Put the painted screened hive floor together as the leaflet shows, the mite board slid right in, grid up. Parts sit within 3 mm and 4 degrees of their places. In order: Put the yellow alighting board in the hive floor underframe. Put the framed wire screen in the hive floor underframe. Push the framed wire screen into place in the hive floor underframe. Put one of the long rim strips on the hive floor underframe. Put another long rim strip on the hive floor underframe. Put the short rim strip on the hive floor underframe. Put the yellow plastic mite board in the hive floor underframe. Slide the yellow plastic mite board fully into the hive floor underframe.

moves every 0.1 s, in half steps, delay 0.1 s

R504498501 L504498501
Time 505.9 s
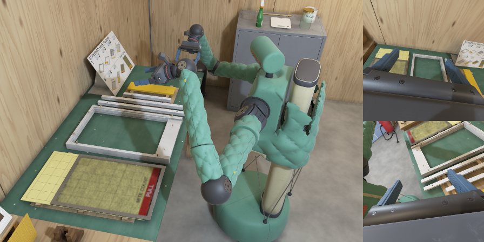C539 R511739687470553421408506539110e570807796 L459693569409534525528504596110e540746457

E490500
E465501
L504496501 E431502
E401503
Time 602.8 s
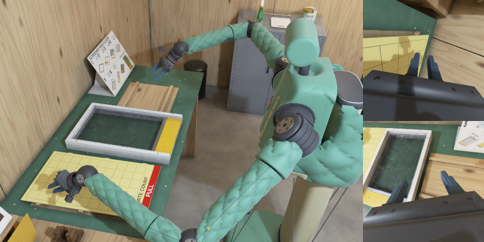C539 R469751668430570484477500597080e621705736 L369787490418555515446417510020e522773416

B433479499
B431478499
B430478500
B429478500
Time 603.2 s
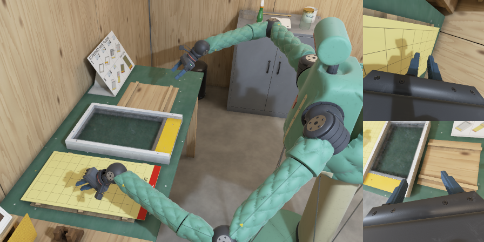C539 R499750671430570484478500597080e650705739 L399786493418555515446416510020e551773419

B429478499
B429478499
B431478500
L501498498 B433479500
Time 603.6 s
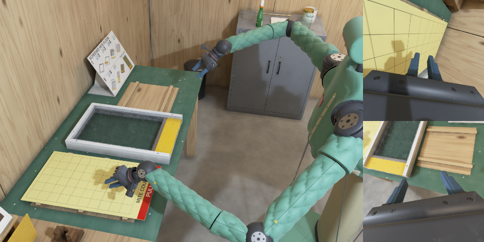C539 R529750675430570484478500597080e680705742 L429786497418555515446416510020e582773423

B437480500
B443482500
L497504497500500500500 B446483500
L500500498 B452485499
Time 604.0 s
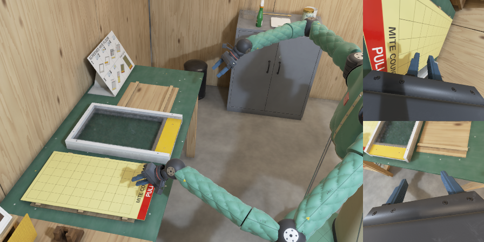C539 R558750678430570484478500597080e708706745 L457786500418555515446416510020e610773426

B458487499
B463489500
B469491500
B476493500
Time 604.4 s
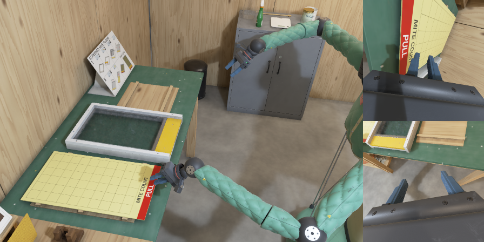C539 R576750680430570484478500597080e727706747 L476786502418555515446416510020e628773428

B484495500
B492497500
hold
hold
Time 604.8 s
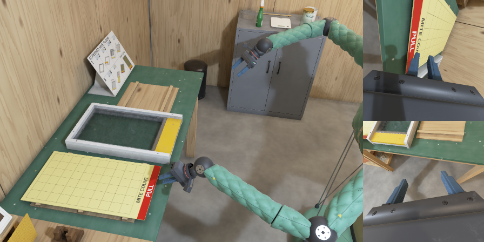C539 R585750681430570484478500598080e735706748 L484786503418555515446416510020e636773429

hold
hold
hold
hold
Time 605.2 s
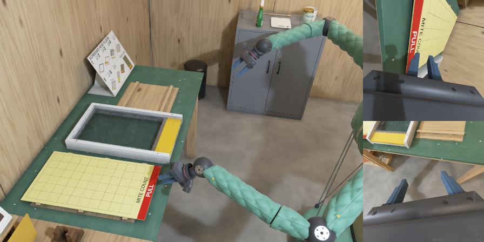C539 R584751681430570484478500597080e735705748 L483787503418555515446416510020e636773429

hold
hold
hold
hold
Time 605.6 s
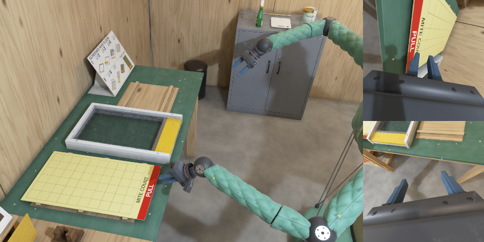C539 R584750681430570484478500597080e735705748 L484786503418555515446416510020e636773429

L503500497
L501524496
L497560497
L497572497
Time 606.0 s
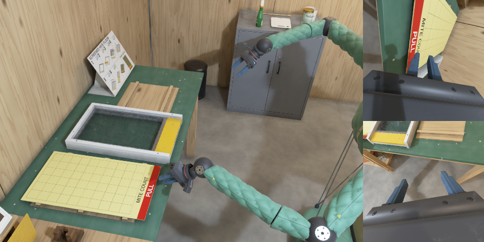C539 R584750681430570484478500597080e735705748 L483788503418555515446416510020e636774429

L499546496
hold
hold
hold
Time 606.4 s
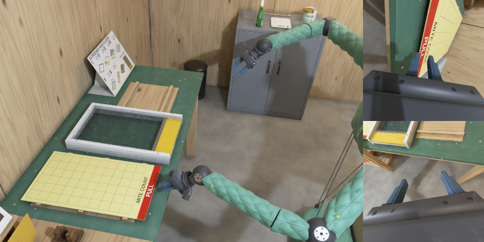C539 R584750681430570484478500597080e735705748 L483799503418555515446416510020e638777431

L501498498
hold
L502500500
hold
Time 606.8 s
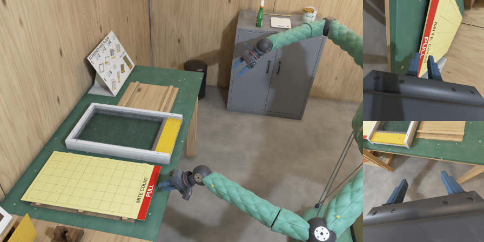C539 R584750681430570484478500597080e735705748 L483798503418555515446416510020e638777431

hold
hold
L496506499500498502500
L490516501501498504500
L480528503501500506500
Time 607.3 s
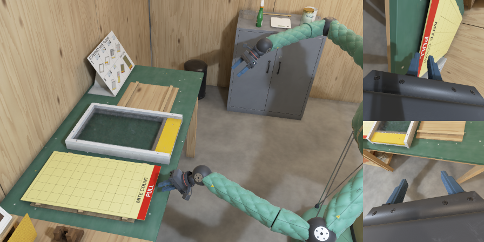C539 R584750681430570484478500597080e735705748 L482799503417554515446416510020e638777431

L472532503502500508500
L468528506501500506500
L470516504501500504500
L474506503
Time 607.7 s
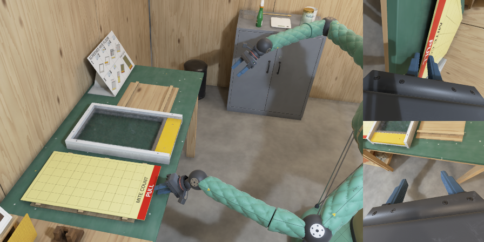C539 R584750681430570484478500598080e735706748 L477806504415551515450414509020e636780437

L478502503
L484498502
L489498499
L496498499
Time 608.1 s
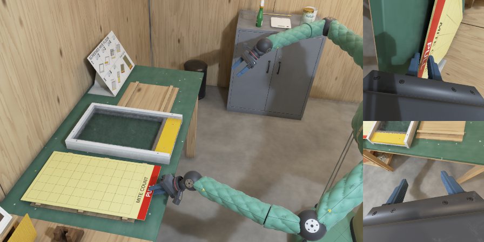C539 R584750681430570484478500597080e735705748 L471807505415550515451414509020e633779441

hold
hold
L501496498500500500487
hold
hold
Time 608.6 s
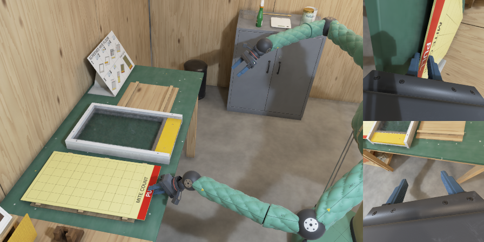C539 R584750681430570484478500597080e735705748 L471807505415550515451414509020e632779442

hold
hold
hold
hold
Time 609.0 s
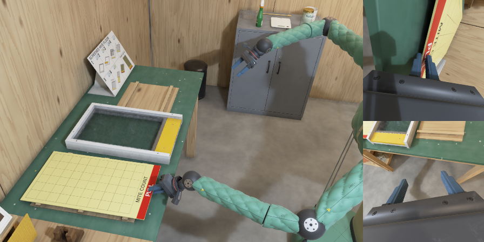C539 R584750681430570484478500597080e735705748 L471807505415550515451413509011e632779442

hold
hold
hold
L504496499
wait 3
L511498495
L525498494
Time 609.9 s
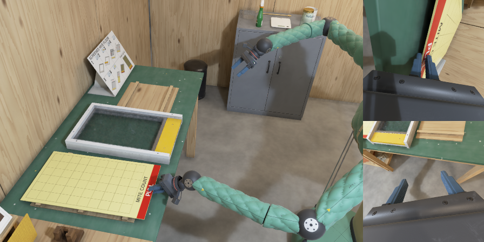C539 R584750681430570484478500597080e735705748 L471807505414550515451413509011e632779442

L543498489
L559498487
L566498483
L570500484
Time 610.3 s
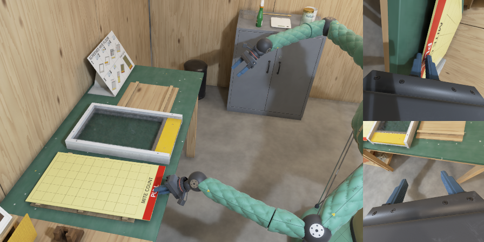C539 R584750681430570484478500597080e735705748 L479807504414549515451413509011e638781436

L570500484
L569500487
L568498485
L562498484
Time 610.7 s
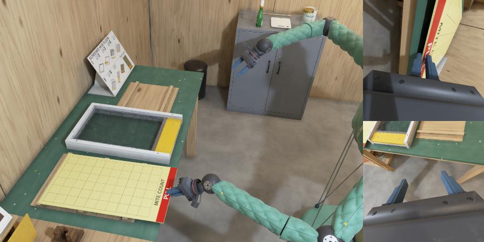C539 R584750681430570484478500597080e735705748 L493807501414549515451413509011e648784426

L548500488
L531500494500500498510
L516498498
hold
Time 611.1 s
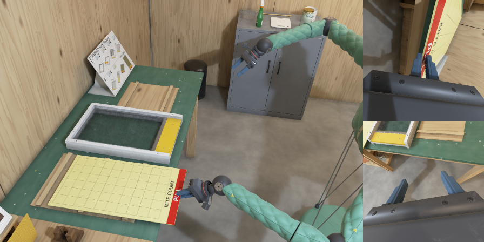C539 R584750681430570484478500598080e735706748 L503807499414549515451413509011e655785419

L501498498
hold
hold
hold
L500498498501500504500
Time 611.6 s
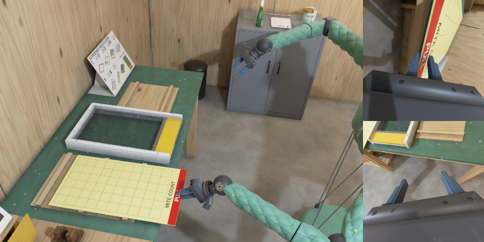C539 R584750681430570484478500597080e735706748 L504807498415550515451413509021e655785419

L498498499502500510500
L496498499503500520500
L494498501504500526500
L494500501505500530500
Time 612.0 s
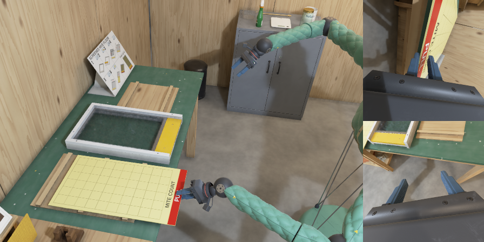C539 R584750681430570484478500597080e735706748 L503807499410542516459409508021e657787420

L492496500506500532500
L488498501506500533500
L482498503506500533500
L476500502506500531500
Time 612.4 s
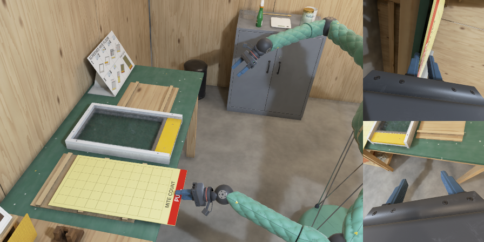C539 R584750681430570484478500598080e735706748 L500807499404520518480402504021e664799428

L472498503505498530500
L480500503504498524500
L488500501504500516500
hold
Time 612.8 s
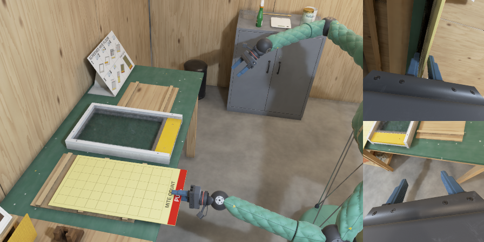C539 R584750681430570484478500597080e735706748 L495807500402502518498400501021e669813448

hold
hold
L502498500500498500479
hold
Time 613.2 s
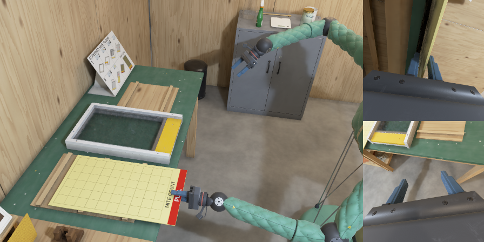C539 R584750681430570484478500597080e735705748 L495807500402500518500400500021e669815451

hold
hold
hold
hold
L501488498
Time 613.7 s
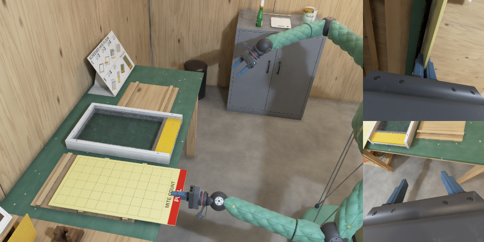C539 R584750681430570484478500598080e735706748 L495807500401500517500400500004e669815452

L501476498
L501456496
L501442496
L500440498
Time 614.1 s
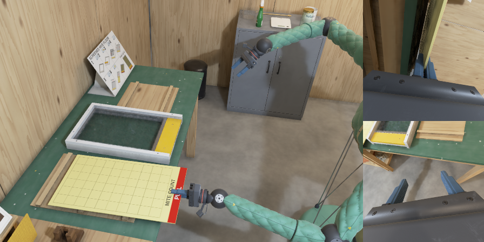C539 R584750681430570484478500597080e735706748 L495802500401501517499400500004e668812448

L500448500501502506500
L501466498
hold
L501492498
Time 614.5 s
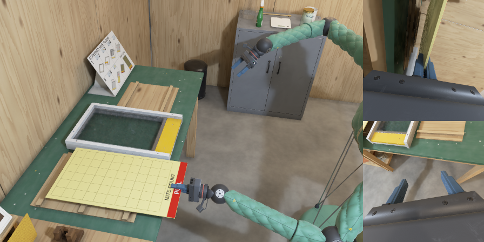C539 R584750681430570484478500597080e735706748 L495794500402500518500400500004e665809443

hold
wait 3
L517496504
L536496513
L563496527
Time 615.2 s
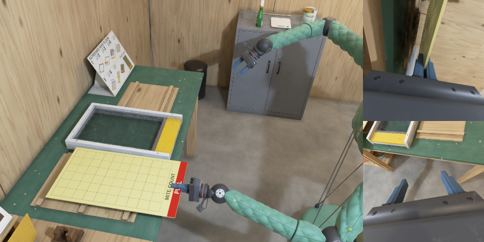C539 R584750681430570484478500597080e735705748 L496793501402500518500400500004e666809443

L584496536
L600498545
L605496546
L607496547
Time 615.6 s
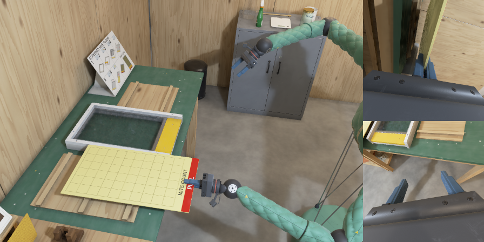C539 R584750681430570484478500597080e735706748 L512793508402500517500400500004e677815443

L605498546501502504500
L603500546
L603498546
L605498547
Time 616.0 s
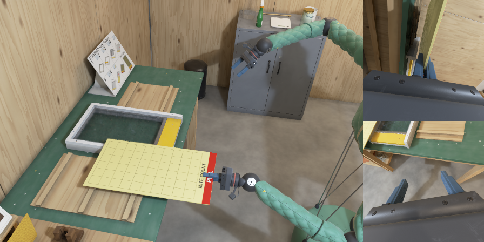C539 R584750681430570484478500597080e735706748 L534794518402500518500400500004e694823446

L607498549
L605498548
L605498548
L607498547
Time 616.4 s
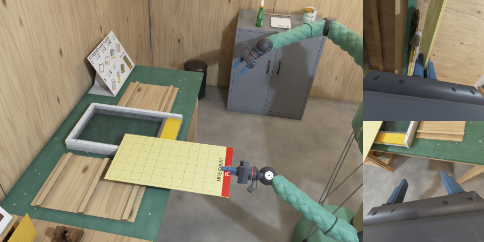C539 R584750681430570484478500597080e735706748 L556794529402500518500400500004e711829451

L605498546
L605498546
L605498548501502504500
L603498548
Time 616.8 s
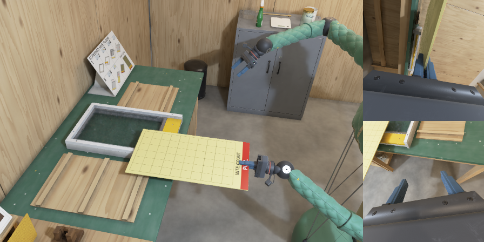C539 R584750681430570484478500597080e734706748 L579794539402500518500400500004e730832459

L607500549
L605498546
L605498546
L605498548500502502500
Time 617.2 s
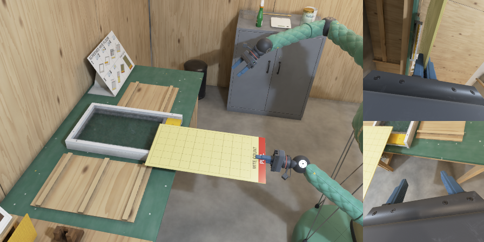C539 R584750681430570484478500598080e734706748 L601794549402499518501400500004e752833469

L605500548
L603500546
L598504545e598470543
L574514539e549482506
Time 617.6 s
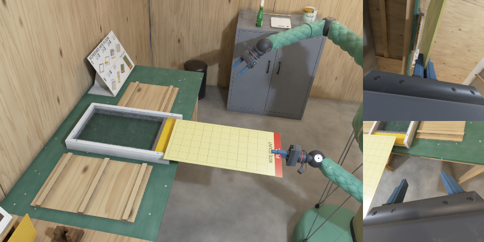C539 R584750681430570484478500597080e734706748 L623795560402499519501400500004e777828480

L545528532e519492495
L512544524e495502495
L492552518e479508499
L485548514e476510504
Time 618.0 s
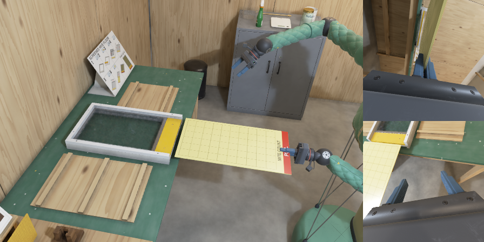C539 R584750681430570484478500597080e733706748 L633800567402499519501400500004e785825481

L486536510e482508511
L491522504e488506511
L494508500e492504508
Le493504506
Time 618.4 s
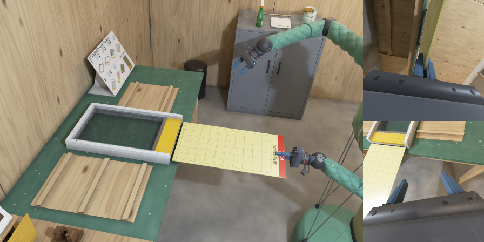C539 R584750681430570484478500597080e734706748 L630809570402499519501400500004e782826481

hold
hold
L501496498
hold
L502500500
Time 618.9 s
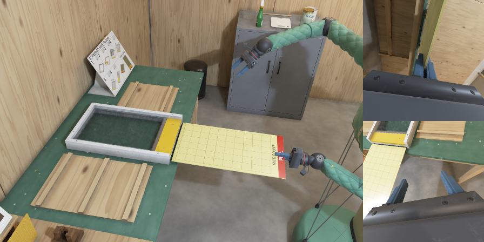C539 R584750681430570484478500597080e734706748 L630810570402499519501400500004e782827482

L500502502
L496500501
L494498500
L494496500
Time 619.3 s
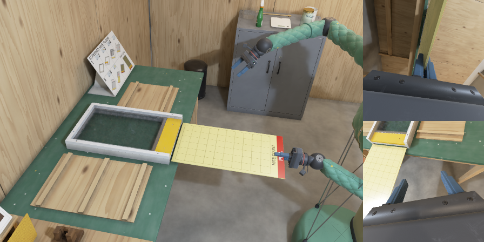C539 R584750681430570484478500598080e734706748 L629810570402499519501400500004e781827482

L494496500
L494496500
L494496500
L494496500
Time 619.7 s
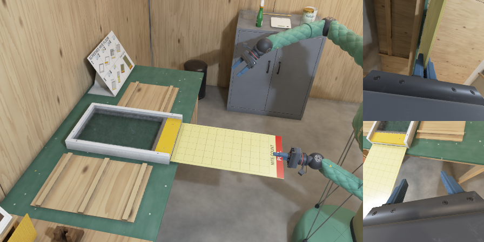C539 R584750681430570484478500597080e734706748 L628810571402499519501400500004e780827483

L496496499
L498496499
hold
hold
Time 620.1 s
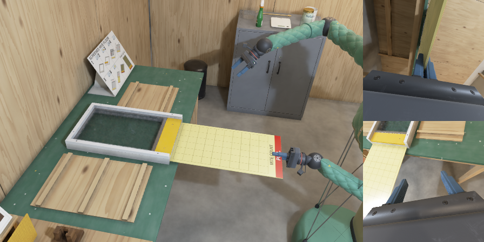C539 R584750681430570484478500597080e734706748 L627810571402499519501400500004e779828483

hold
L496496499
L486496502
L466498505
L446498508
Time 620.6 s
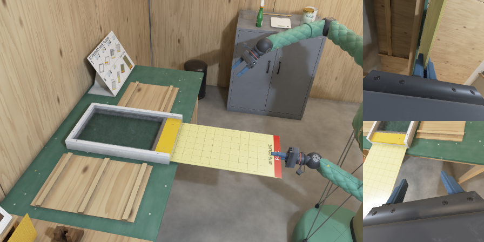C539 R584750681430570484478500598080e734706748 L624810571402499519501400500004e777828484

L423496513
L407496517
L397494518
L395494518
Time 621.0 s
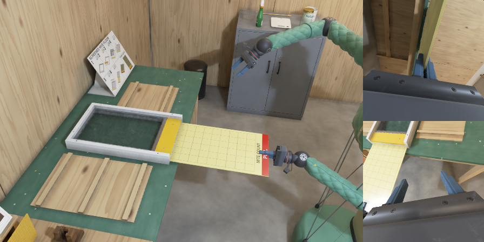C539 R584750681430570484478500598080e734706748 L607811575402499519501400500004e762833488

L398494520
L398494520
L397494518
L397496518
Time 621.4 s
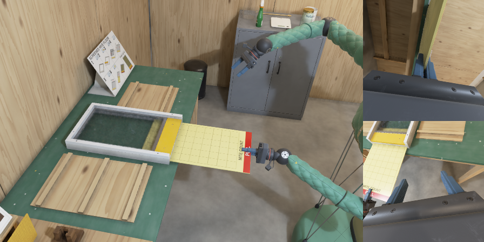C539 R584750681430570484478500597080e734706748 L585811579402499519501400500004e740837494

L393496519
L397496518
L397494518
L397496518
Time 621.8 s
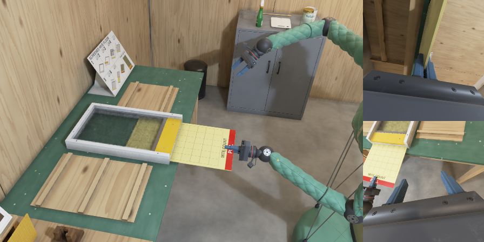C539 R584750681430570484478500598080e734706748 L562810584402499519501400500004e719837500

L398496520
L398496520
L398496520
L395496518
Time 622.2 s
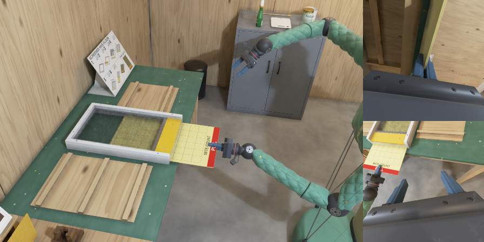C539 R584750681430570484478500598080e734706748 L540810588402499519501400500004e700833507

L397496518e405464539
L405496518e413462539
L431498511e439470536
L456498507500500500520e461478535
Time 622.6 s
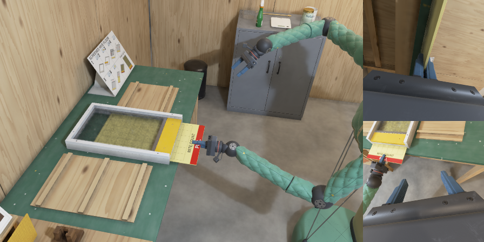C539 R584750681430570484478500598080e734706748 L519810592402499519501400500004e681827514

L482498501e481488521
Le492494517
hold
hold
